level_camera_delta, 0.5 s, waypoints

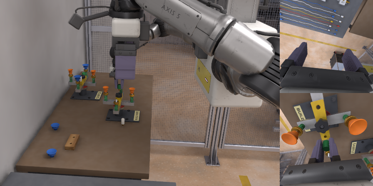R -85 586 1432, 0 100 0, -100 0 6, 17. L -24 205 618, 0 100 0, -4 0 100, 94. Base. Camera 1592, 1 40 92, 100 -4 0

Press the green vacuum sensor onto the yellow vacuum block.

R503512500500499500483 L500500500
